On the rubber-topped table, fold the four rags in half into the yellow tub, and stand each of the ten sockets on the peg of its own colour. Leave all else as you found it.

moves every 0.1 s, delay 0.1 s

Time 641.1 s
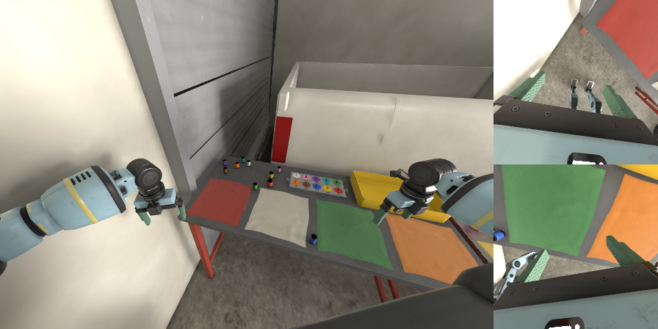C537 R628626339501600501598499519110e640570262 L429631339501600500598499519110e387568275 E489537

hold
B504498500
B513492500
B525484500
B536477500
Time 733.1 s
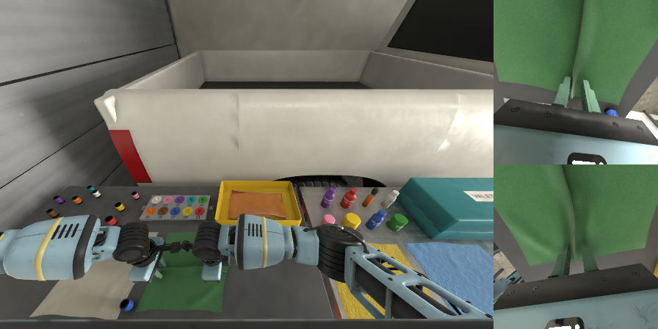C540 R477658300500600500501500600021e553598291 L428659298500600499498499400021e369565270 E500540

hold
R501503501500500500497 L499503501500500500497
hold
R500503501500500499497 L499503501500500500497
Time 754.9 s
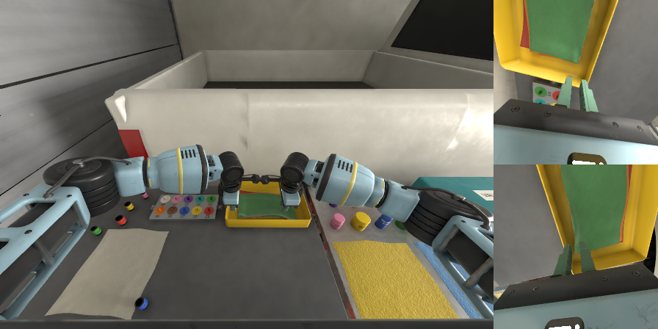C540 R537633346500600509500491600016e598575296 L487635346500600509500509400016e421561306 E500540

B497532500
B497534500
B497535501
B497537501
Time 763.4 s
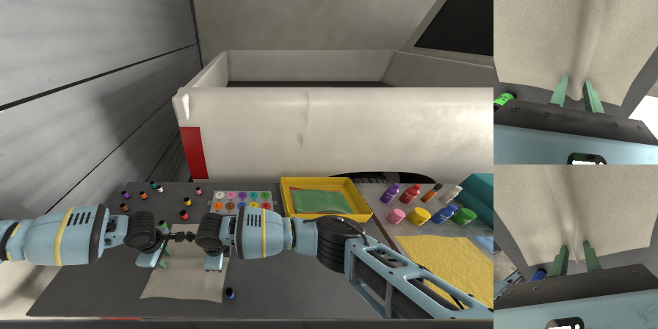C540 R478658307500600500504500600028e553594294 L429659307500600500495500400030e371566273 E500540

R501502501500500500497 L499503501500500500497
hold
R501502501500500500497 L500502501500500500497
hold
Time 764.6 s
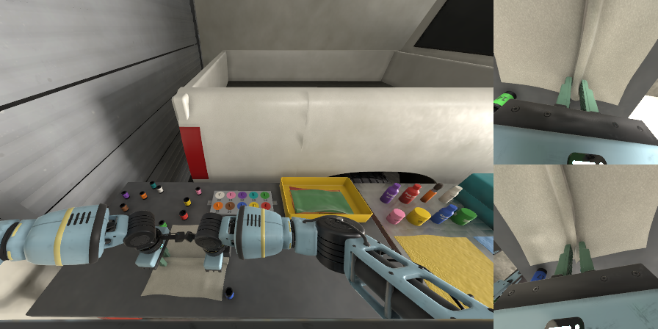C540 R478658307501600500504500600014e552594294 L429660306500600500495500400017e372566273 E500540

R501502501500501500497 L499503500500499500497
hold
R500502500500500500497 L499502500500500500497
hold
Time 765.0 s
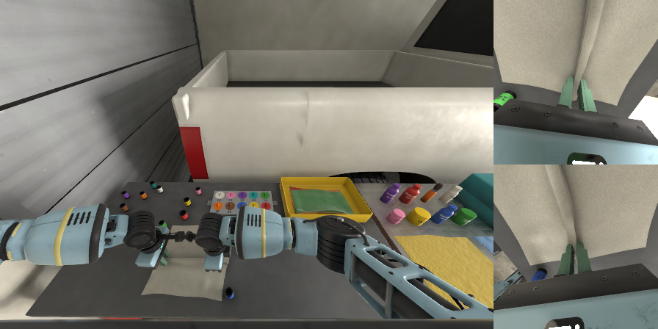C540 R478658307500600500505500600008e553594294 L429660307500600500496500400012e372566273 E500540

hold
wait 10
L500502500500500500494
L500502500500500500494
L499502500500500500495
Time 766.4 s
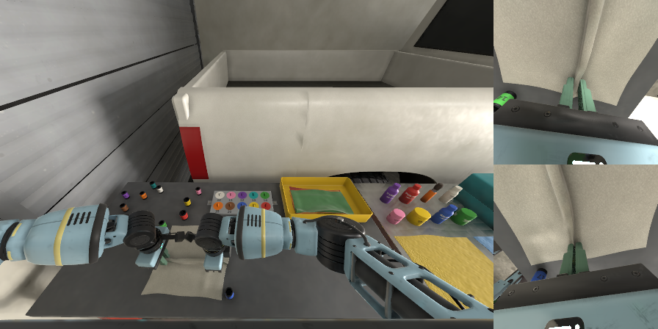C540 R478658306500600500504500600002e553594294 L429659307500600500495500400009e372566273 E500540

L499502500500500500495
R501501501 L499502500500500500495
R501500501 L499502499
R500498501 L499499499
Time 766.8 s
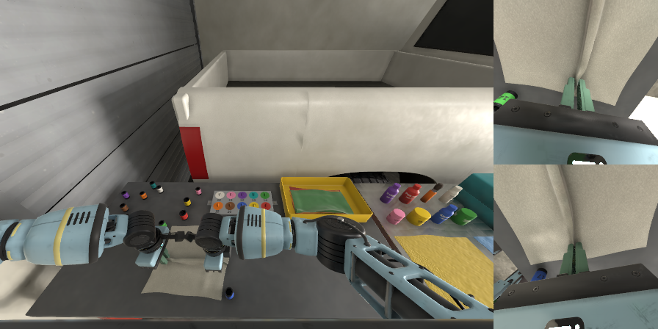C540 R478658306500600500504500600002e553594294 L429659307500600500495500400008e371566273 E500540

R500493501 L499495499500500500500
R501485501 L499486500
R501477501501500500500e502488507 L499477501501500500500
R501474501e501486508 L500474501
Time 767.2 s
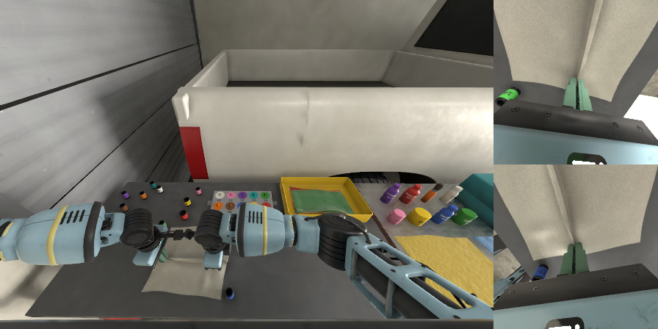C540 R478653307500600500504500600002e553593295 L429655306501600500495500400003e371564272 E500540

R500475501501500499500 L499474500501500501500
R501475500 L499475500
R501474501501500500500 L499474501501500500500
R501475503 L501475502
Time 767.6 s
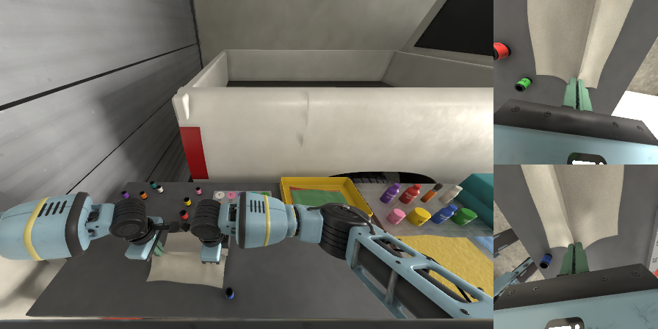C540 R478643307500600502504498600002e554588298 L429645307500600502495502400003e368559270 E500540

R502475503501500499500 L502475503501500500500
R504474506502500499500 L503474506502500500500e499487500
R505473508504500500500 L504473508504500500500
R507473511505500500500 L506472510505499500500
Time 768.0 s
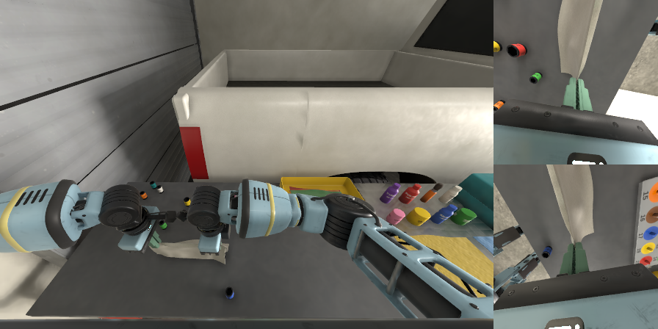C540 R479630310500600505504495600002e555583301 L430632309501600505495505400003e367555269 E500540

R508474512505499500500 L507473512505499500500
R509474514505499499500 L508474514505500501500
R510476515505500499500 L510476515505500501500
R514478518505500500500 L513477517505499500500
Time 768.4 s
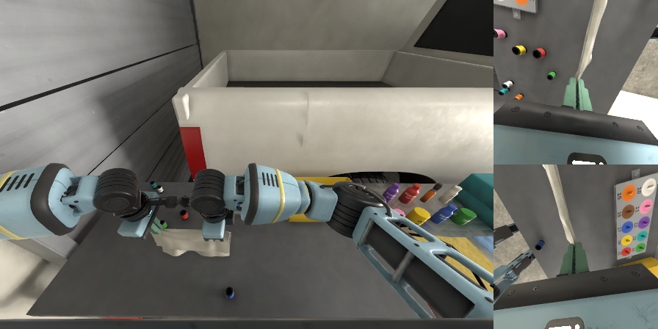C540 R482618315500599513503487599002e557576304 L434620315500599513496513401003e367551270 E500540

R517480519505499500500 L516479519505499500500
R520483521504499500500 L519483521504499500500
R522486523503500499500 L522486523504500500500e517491522
R523489524503500499500 L523488523504500500500
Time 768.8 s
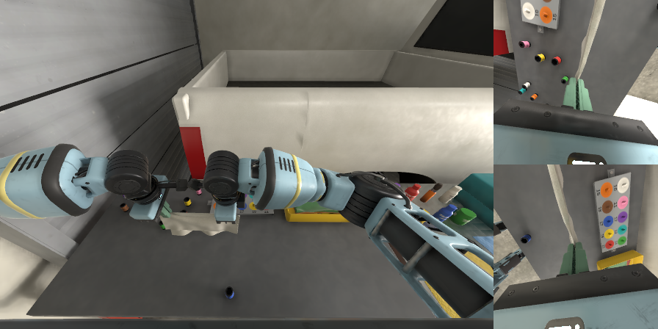C540 R490610324500598520502480598002e564570306 L441611324500598520497520402003e372548277 E500540

R524490524504500500500 L524489523503499500500
R525490524504499500500e523488500 L525490524503499499500
R525491524503499500500 L525491524504500500500
R525492524503500500500 L525492524504500500500
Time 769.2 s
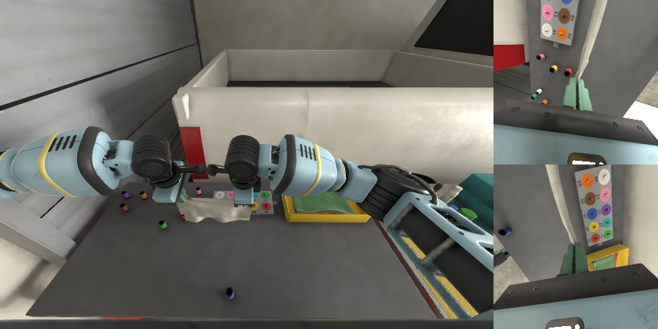C540 R501605334500597525502475597002e573566306 L452607334500597525498525403003e381545287 E500540

R525495524503500499500 L525494523503499500500
R526496524 L526497522
R526497523502500500500 L526498522502500499500
R527499523502500500500 L526499523502500499500
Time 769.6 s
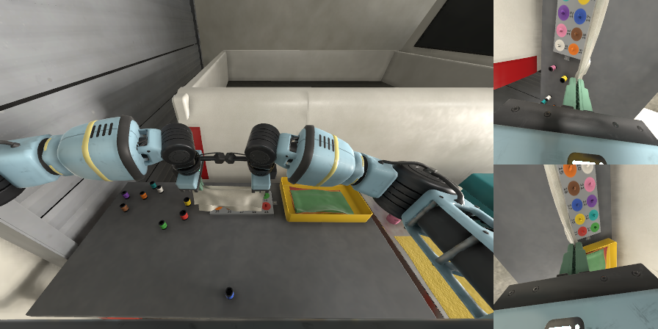C540 R512603345501596528501472596002e582564305 L463604344500596528499528404003e393544295 E500540

R527499522502499500500 L527499523502500500500
R527499523502499500500 L527499522502500500500e530497514
R527500523502500500500 L527499522502500500500
R526500522502500500500 L527499522502499500500
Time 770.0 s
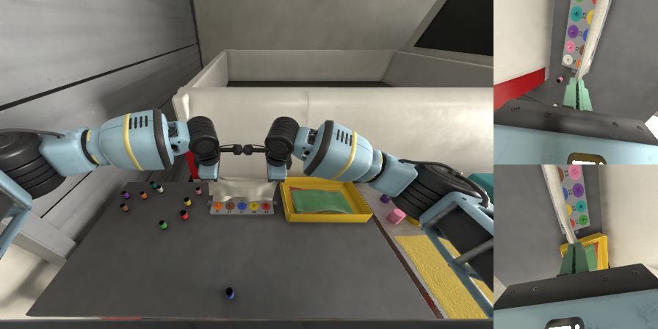C540 R524602355500595531500469595002e590563303 L475604354500595531499531405003e405544302 E500540

R527500522 L526499522502499499500
R524499520502500499500 L524499520502500499500
R520499517 L520500517502500500500
R514499512501500500500 L514500512
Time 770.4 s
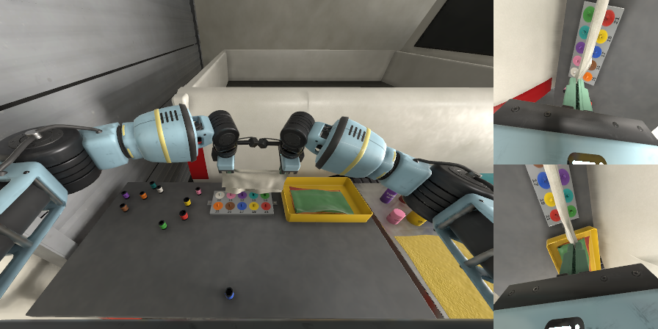C540 R535602364501594533500467594002e595562301 L486603363500594533500533406003e418545306 E500540

R509500508 L508500507
L503500503
hold
R500500500
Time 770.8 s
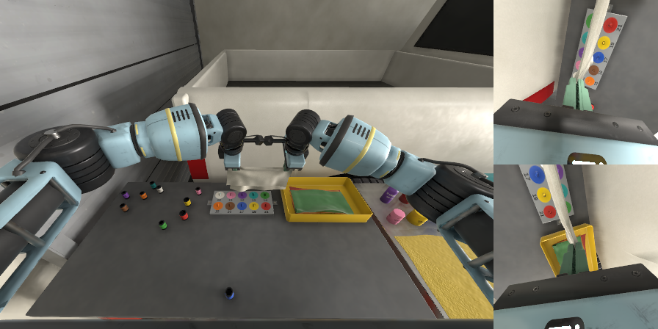C540 R538602367500594534500466594002e597562300 L489603366500594534500534406003e424545307 E500540

hold
hold
hold
hold
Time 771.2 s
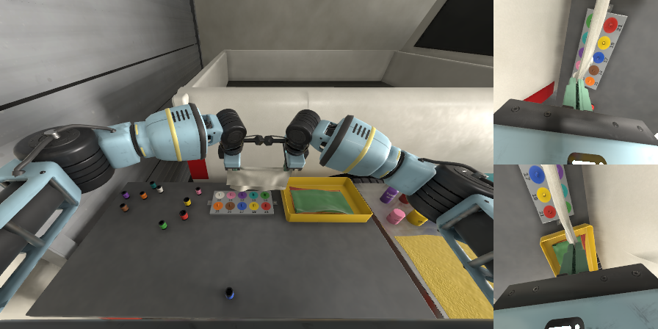C540 R538602367501594534500466594002e597562300 L489603366500594534500534406003e424545307 E500540

B500499500
B500496500
B501492500
B501488500
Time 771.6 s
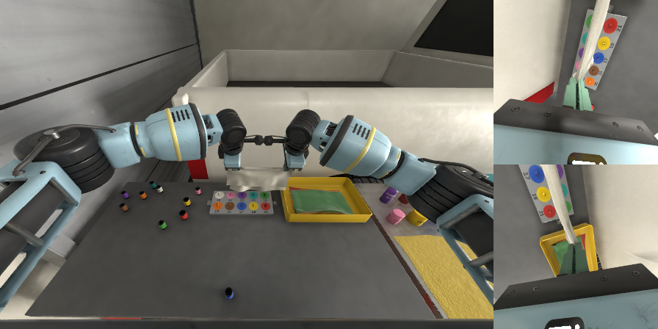C540 R538602367501594534500466594002e597562300 L489603366500594534500534406003e424545307 E500540

B501484500
R501500500 B501480500
B501476500
B502473500
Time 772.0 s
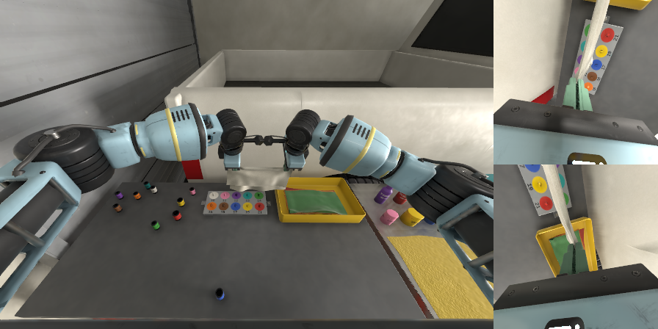C540 R538602367501594534500466594002e596562300 L489603366500594534500534406003e423545307 E500540

B502470500
B502468500
B502466500
B503464500
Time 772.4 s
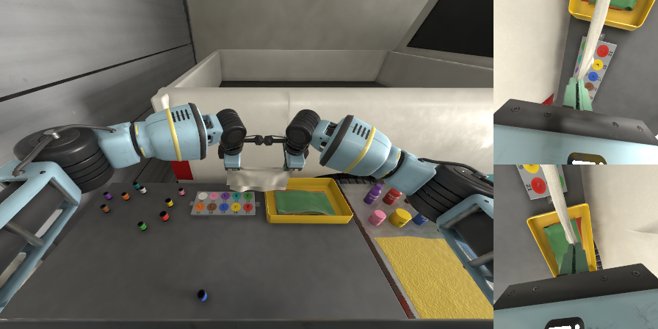C540 R538602367501594534500466594002e595562300 L489603366500594534500534406003e422545307 E500540

B503463500
B502463500
B502463500
B502464500
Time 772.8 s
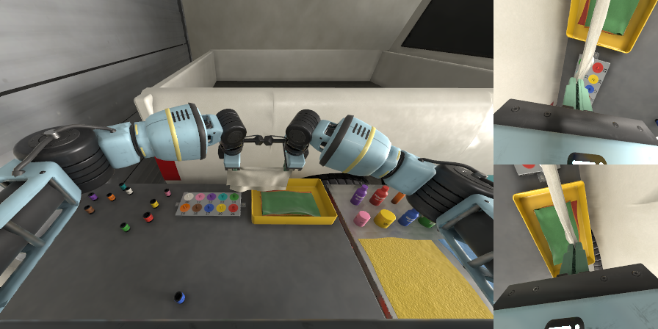C540 R538602367500594534500466594002e597562300 L489603366500594534500534406003e424545307 E500540

B502465500
B502466500
B503468500
B502471500
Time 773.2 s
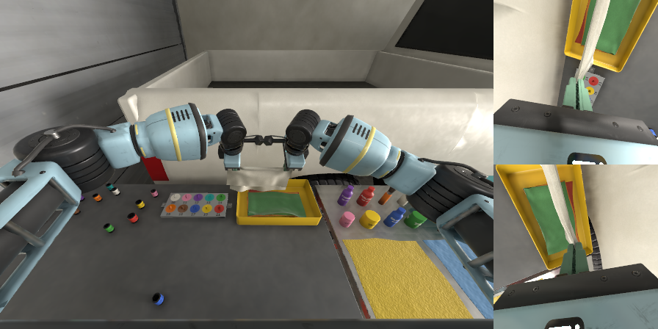C540 R538602367500594534500466594002e595562300 L489603366500594534500534406003e422545307 E500540

B502474500
B501478500
B501482500
B501485500
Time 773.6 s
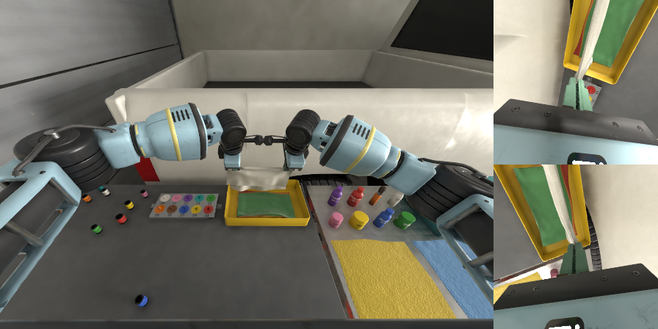C540 R538602367500594534500466594002e596562300 L489603366500594534500534406003e423545307 E500540

B501489500
B501494500
hold
hold
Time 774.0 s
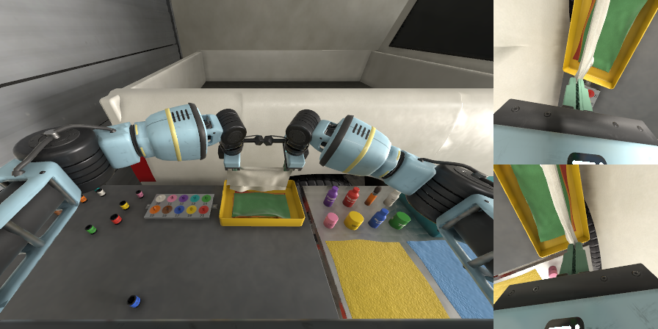C540 R538602367500594534500466594002e596562300 L489603366500594534500534406003e423545307 E500540

hold
hold
hold
hold
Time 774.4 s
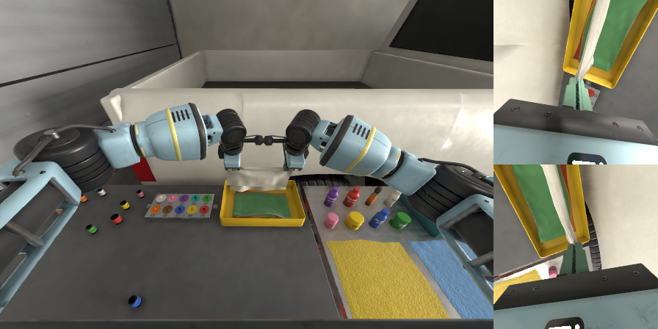C540 R538602367501594534500466594002e597562301 L489603366500594534500534406003e424545307 E500540

hold
R500501503 L500501503
R501502506 L501502506
R503504512 L503504512
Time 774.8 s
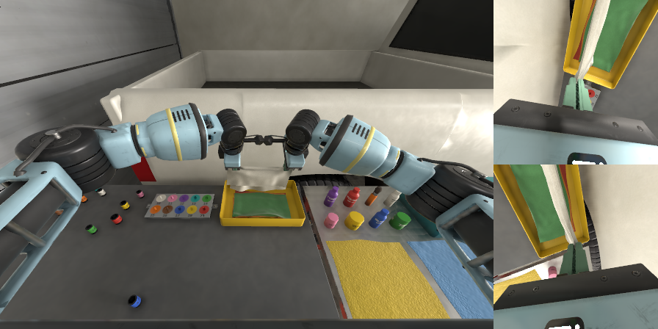C540 R538602368501594534500466594002e597562301 L489604367500594534500534406003e424545307 E500540

R504506518 L504506518
R505508523 L504508522
R504509525 L504508524
R504508523 L505508523500500500500
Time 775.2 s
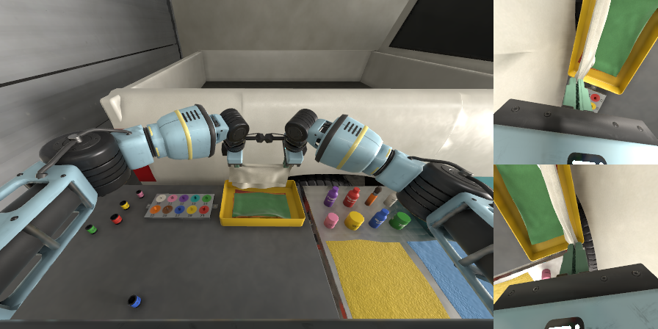C540 R540605376500594533500467594002e593562302 L491606375500594534500534406003e430548308 E500540

R504506519 L504506520
R503503514 L503504513
R502502509 L502503508
R501501504
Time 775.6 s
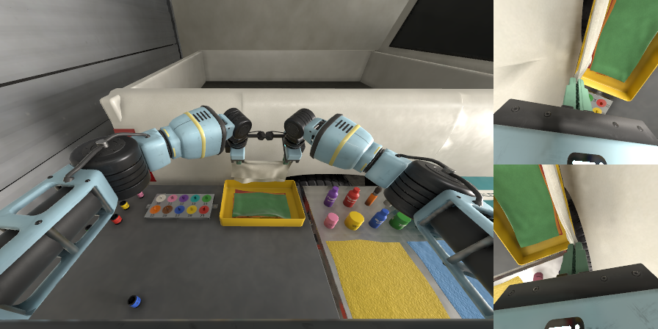C540 R541607383500594533500467594002e587562304 L492609383500594534500534406003e439551308 E500540

hold
hold
hold
hold
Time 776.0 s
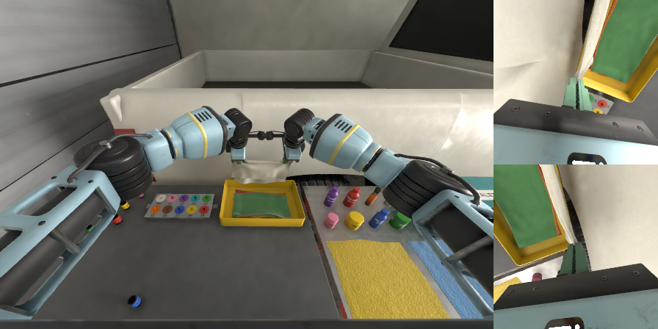C540 R541608384500594534500466594002e587562304 L493609383500594534500534406003e441551308 E500540

hold
L499500501
hold
hold
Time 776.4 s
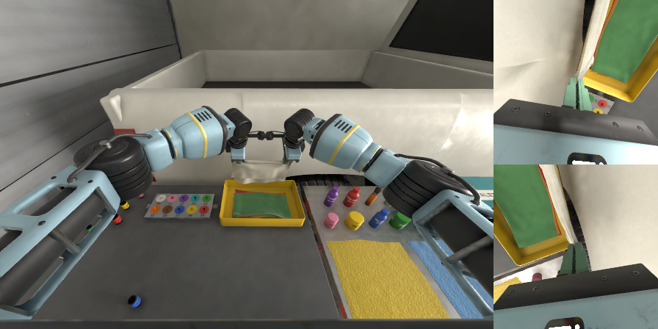C540 R541608384500594534500466594002e587562304 L492609384500594534500534406003e441551308 E500540

hold
hold
hold
hold
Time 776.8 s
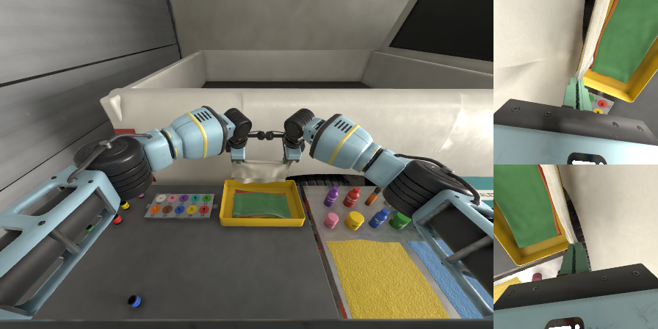C540 R541608384500594534500466594002e587562304 L492609384500594534500534406003e441551308 E500540

hold
R500502500 L500502500
R500505500 L500504501
R500510501 L500509501
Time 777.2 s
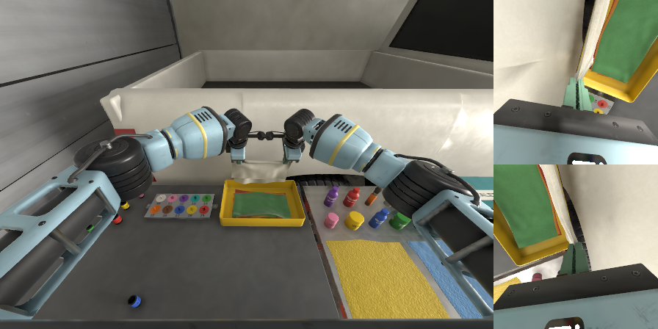C540 R541608384500594534500466594002e587562304 L492610384500594534500534406003e441551308 E500540

R500513502 L500514501
R500517501 L500518501
R500519501 L500519501
R500519498 L500518499
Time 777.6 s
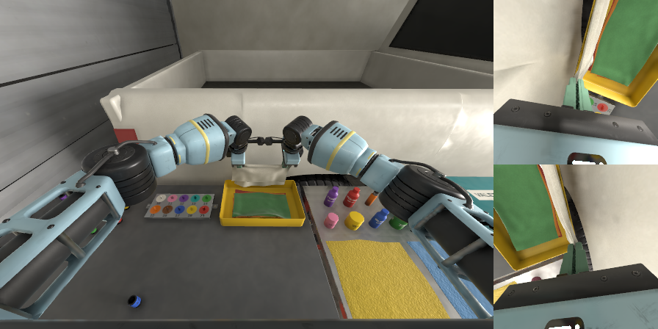C540 R541615384501594533500467594002e586565304 L492616384500594534500534406003e442554308 E500540

R501518494 L500518495
R501516490 L500516491e492504500
R500515487 L500515487
R500513485 L499513485
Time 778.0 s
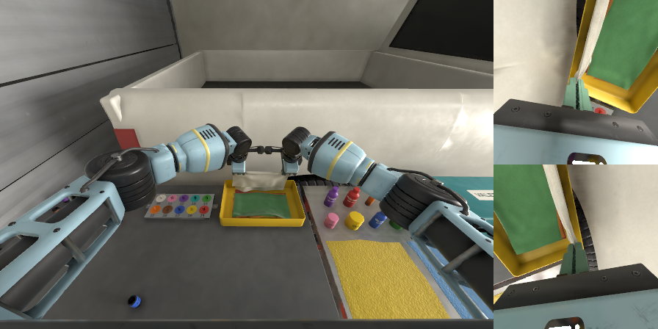C540 R541622381501594534500466594002e587569302 L493624381500594534500534406003e441558308 E500540

R500513485e511504495 L499513485
R500513485499500500500 L500513485499500500500
R501513485 L500513485
R500514484498500500500 L500513485498500500500
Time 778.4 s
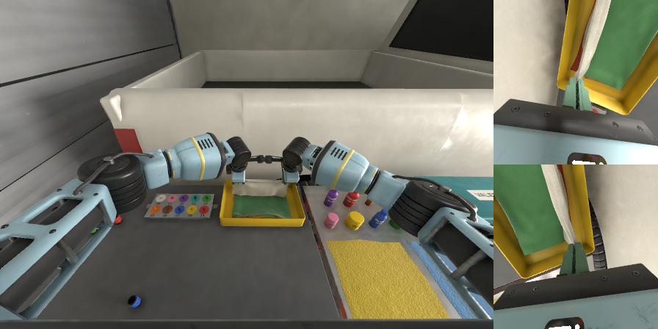C540 R541628375501594533500467594002e592572300 L493629374500594533500533406003e436560307 E500540

R500514485498500500500 L500513485
R500514486498500500500 L500514486498500500500
R500515485497500500500 L499515486497500500500
R500514485497500500500 L499515486497500500500
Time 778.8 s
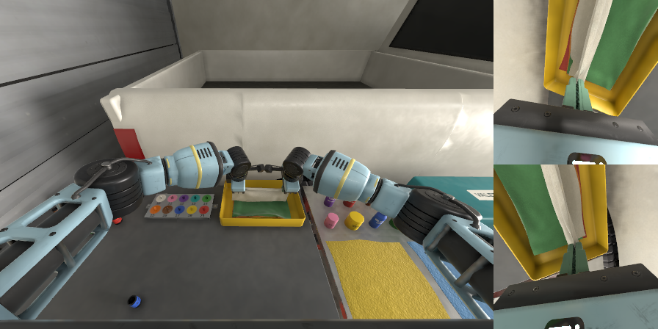C540 R541634368501595530500470595002e595575298 L492636368500595531500531405003e433563307 E500540

R500514485497500500500 L500515486497500500500
R501515485496500500500 L500514486497500500500
R501515486496500500500 L500514486496500500500e499504499
R500515486496500500500 L500515485496500500500
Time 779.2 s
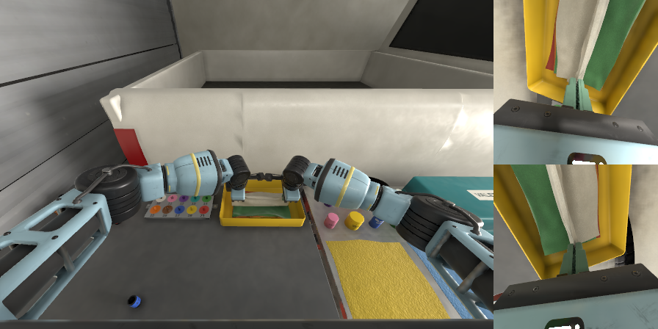C540 R541640362500597526500474597002e597579296 L492642361500597526500526403003e431566306 E500540

R500515485496500500500 L500515485496500500500
R500514485496500500500 L500515485496500500500
R500514485496500500500 L500514486496500500500
R500513486495500500500 L500513486495500500500
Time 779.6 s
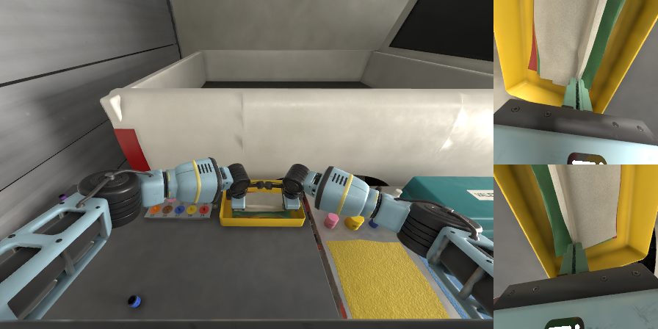C540 R541647355500598520500480598002e598582294 L493649355500598520500520402003e431569305 E500540

R501511488495500500500 L500510488495500500500
R501507491497500500500 L500506492497500500500
R500504495498500500500 L500504495498500500500
R500502498 L499502497
